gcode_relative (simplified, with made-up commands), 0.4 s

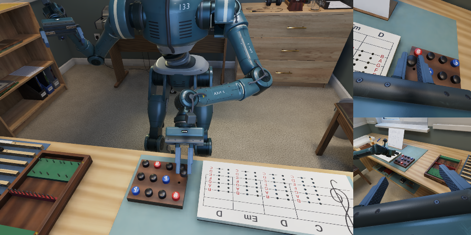R 294 -360 1099, 75 59 -31, 64 -76 10, 110. L 632 115 850, 81 5 -58, 6 -100 0, 21. Base. Camera 1001 184 1349, -76 -16 -63, -16 99 -6

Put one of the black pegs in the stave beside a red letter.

T2 G91 G1 X-1.0 Y78.4 Z9.1 A0.0 B0.0 C0.0 S0.5
